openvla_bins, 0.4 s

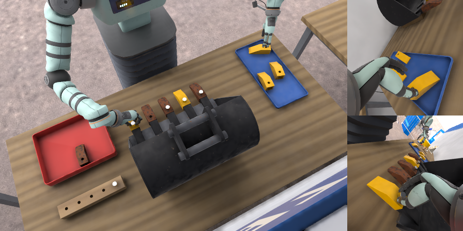R -167 31 1063, 4 44 90, 89 -42 16, 9, tips 12 27 104, 21 48 105, 5 49 105. L 430 -360 1229, 4 44 90, 3 -90 44, 52, tips 13 -7 105, 18 -72 106, 4 -71 106. Base. Camera 1051, -4 -44 -90

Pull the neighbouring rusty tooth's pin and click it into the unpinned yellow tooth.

128 127 123 128 128 128 31 125 110 134 130 137 131 128 136 131 129 140 154 128 129 130 166 128 128 128 128 128 128 128 128 128 128 128 128
